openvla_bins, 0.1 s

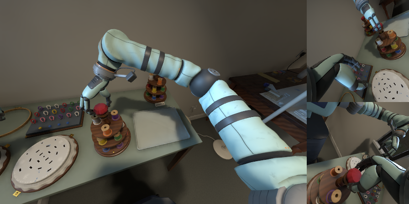R -185 21 357, -8 70 71, -75 43 -51, 41, tips 13 12 104, 20 65 105, 5 65 105. L -410 55 245, -8 70 71, -27 67 -69, 39, tips 12 -13 104, 20 -65 105, 5 -65 105. Base. Head -20 31. Camera 520, 9 -70 -71

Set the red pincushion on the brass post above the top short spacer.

128 130 129 128 127 128 82 128 128 128 128 128 128 128 128 128 128 128 128 128 128 128 125 128 128 128 128 128 128 128 128 128 128 128 128 128 128
